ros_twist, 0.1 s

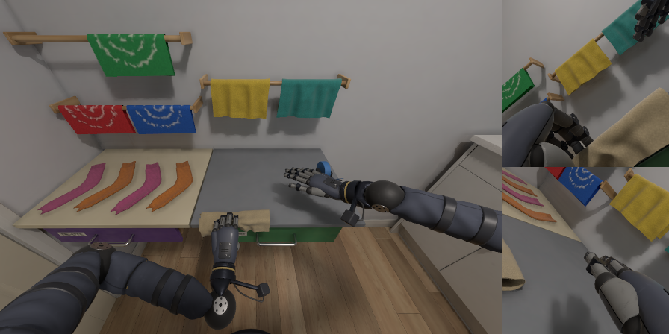R 508 -182 882, 28 25 -93, 69 62 37, 30, tips 55 104 75, 26 144 97, 4 154 102, -17 145 98, -40 123 86. L 451 56 813, 85 0 -53, -53 0 -85, 24, tips 16 -28 124, 21 -67 126, 4 -67 125, -13 -64 122, -28 -63 109. Base. Head 0 39. Camera 136 0 1318, 78 0 -63, 0 -100 0

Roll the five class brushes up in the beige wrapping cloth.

right_twist: {linear: {x: 0.000, y: 0.000, z: 0.000}, angular: {x: 0.00, y: 0.00, z: 0.00}}
right_gripper: {position: 0.030}
right_thumb: {thumb_x: 0.000, thumb_y: 0.000, thumb_z: 0.000}
right_index: {index_x: 0.000, index_y: 0.000, index_z: 0.000}
right_middle: {middle_x: 0.000, middle_y: 0.000, middle_z: 0.000}
right_ring: {ring_x: 0.000, ring_y: 0.000, ring_z: 0.000}
right_little: {little_x: 0.000, little_y: 0.000, little_z: 0.000}
left_twist: {linear: {x: 0.000, y: 0.000, z: 0.000}, angular: {x: 0.00, y: 0.00, z: 0.00}}
left_gripper: {position: 0.009}
left_thumb: {thumb_x: 0.000, thumb_y: 0.000, thumb_z: 0.000}
left_index: {index_x: 0.000, index_y: 0.000, index_z: 0.000}
left_middle: {middle_x: 0.000, middle_y: 0.000, middle_z: 0.000}
left_ring: {ring_x: 0.000, ring_y: 0.000, ring_z: 0.000}
left_little: {little_x: 0.000, little_y: 0.000, little_z: 0.000}
cmd_vel: {linear: {x: 0.000, y: 0.000}, angular: {z: 0.00}}
head: {pan: 0.00, tilt: 0.00}
